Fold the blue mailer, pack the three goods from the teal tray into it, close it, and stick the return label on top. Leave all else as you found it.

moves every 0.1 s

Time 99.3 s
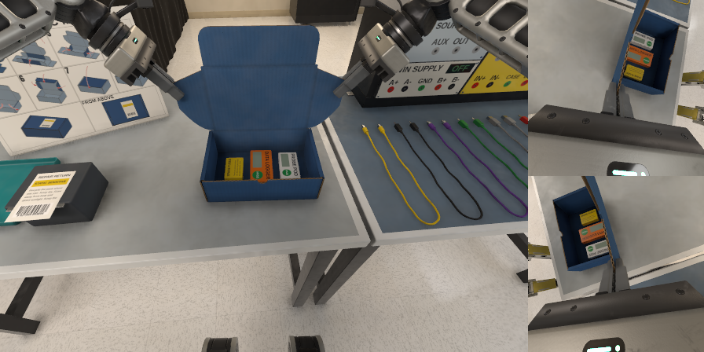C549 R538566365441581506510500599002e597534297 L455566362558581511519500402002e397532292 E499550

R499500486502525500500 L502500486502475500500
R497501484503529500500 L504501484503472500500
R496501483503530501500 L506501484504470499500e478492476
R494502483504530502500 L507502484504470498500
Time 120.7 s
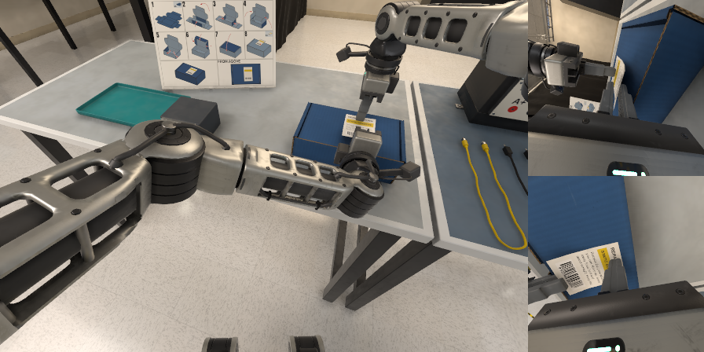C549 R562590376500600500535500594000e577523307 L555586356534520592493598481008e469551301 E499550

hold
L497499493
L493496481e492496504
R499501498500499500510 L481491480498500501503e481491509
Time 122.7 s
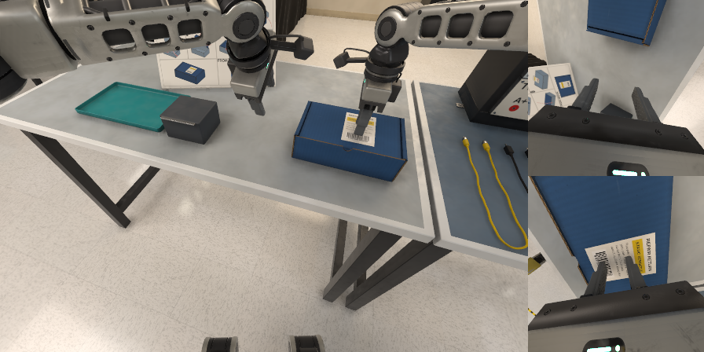C549 R557588363500600500534500594033e589515301 L500569365517587547471550419060e427522306 E499550

R496508489e505497497
R499509497e501502500
R500506500500500500500e500502500
hold
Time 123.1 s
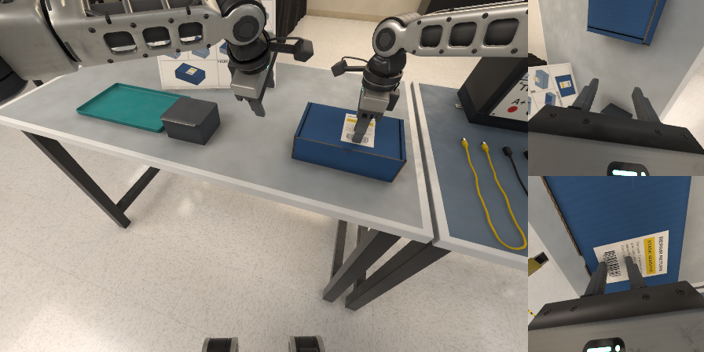C549 R556591360500600501534499594033e590515300 L500569365517586547471550419060e427522306 E499550

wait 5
L501501501
hold
hold
hold
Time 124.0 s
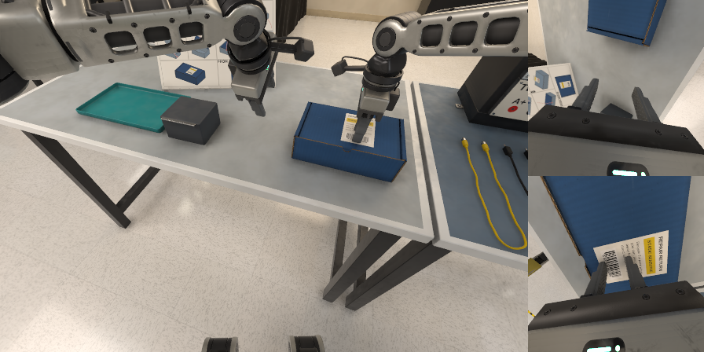C549 R556590360500600501534499594033e590514300 L500569365517586547471550419060e427522306 E499550

R505484497499500500503
R511466492499500500509
R523466483e524482479
R534479473500500501506e533487472
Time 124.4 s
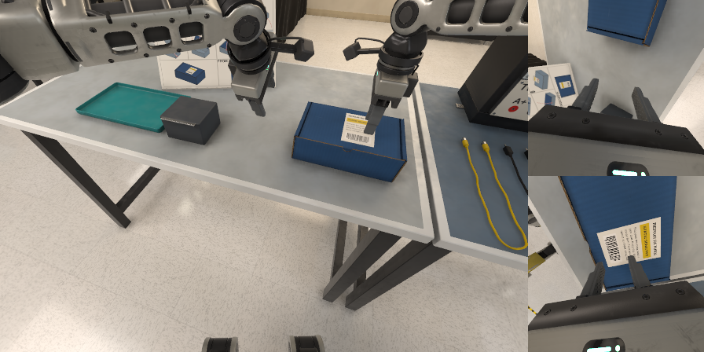C549 R562580356500600500534500594042e596509295 L500570365517586547471550419060e427522306 E499550

R540486469e539497466
R541487468499500500506e539506464
R541487468e534507464
R541487469500500500506e530506462
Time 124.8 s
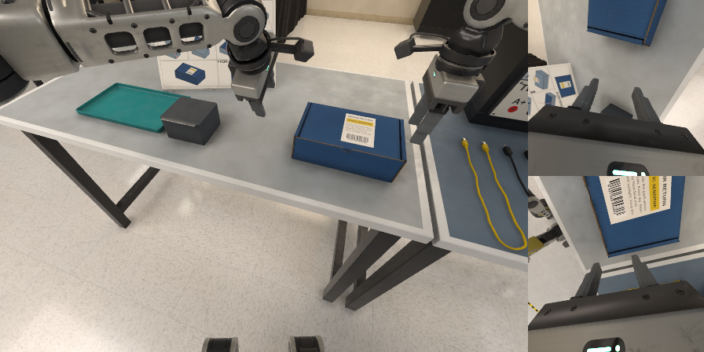C549 R579574342500600500534500594054e612510279 L500570365517586547471550419060e427522306 E499550

R541487469
R538488471
R524493482
R508498494499500499500
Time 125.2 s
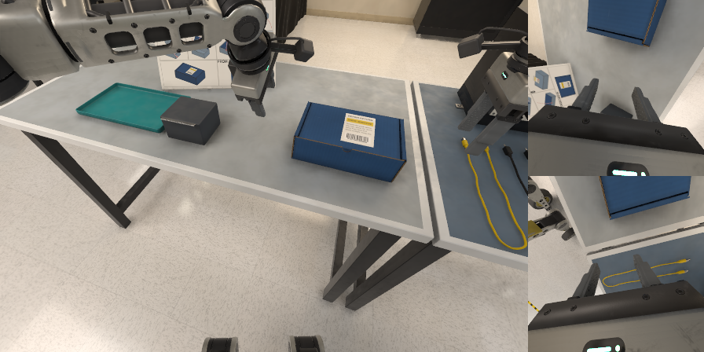C549 R594570331499600501535499594060e622514264 L500570365517586547471550419060e427522306 E499550

hold
R500500500
hold
hold
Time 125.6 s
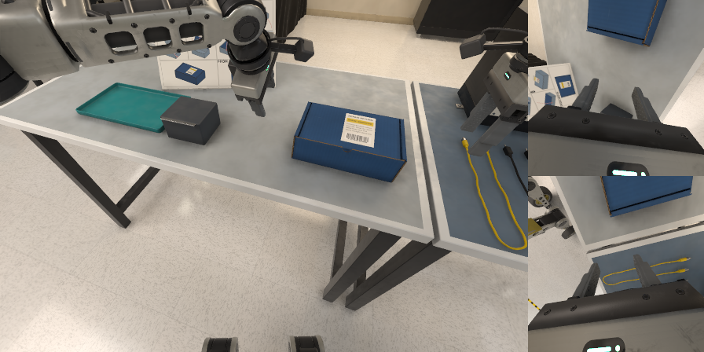C549 R594570331500600500534500594060e622514264 L500570365517587547471550419060e427522306 E499550

hold
hold
hold
hold
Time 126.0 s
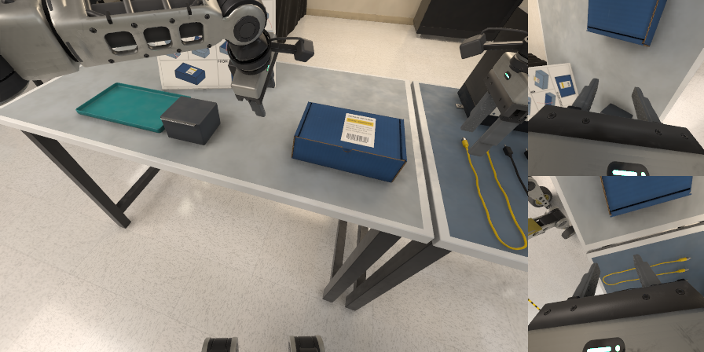C549 R594570331500600500534500594060e622514264 L500570365517587547471550419060e427522306 E499550

hold
hold
hold
hold
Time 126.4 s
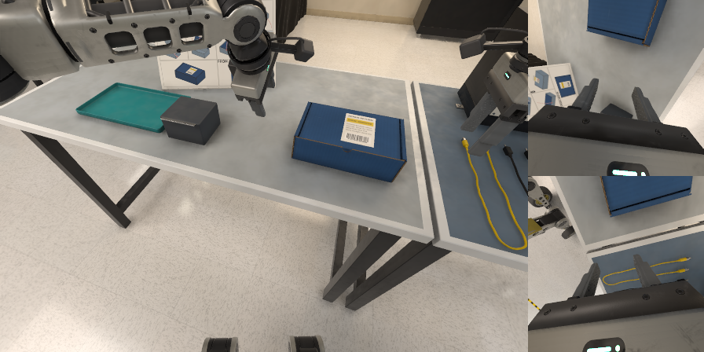C549 R594570331500600500534500594060e622514264 L500570365517587547471550419060e427522306 E499550

done
